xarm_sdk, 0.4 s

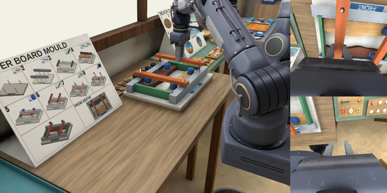R 331 -425 192, 0 0 -100, 0 -100 0, 36. L 469 -214 111, 0 0 -100, 0 100 0, 27. Base. Camera 5 892 515, 45 -77 -45, -86 -50 0
right.set_servo_cartesian([331.0, -424.6, 192.3, -179.9, 0.1, 0.2])
right.set_gripper_position(281)
left.set_servo_cartesian([469.4, -214.0, 111.4, -180.0, 0.0, 179.8])
left.set_gripper_position(209)
base.move(0.0, 0.0, 0.0)

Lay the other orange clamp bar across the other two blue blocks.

right.set_servo_cartesian([331.0, -424.5, 192.4, -179.9, 0.1, 0.2])
left.set_servo_cartesian([469.7, -213.8, 95.5, -180.0, 0.0, 179.8])
left.set_gripper_position(0)
base.move(0.1, 0.0, 0.0)
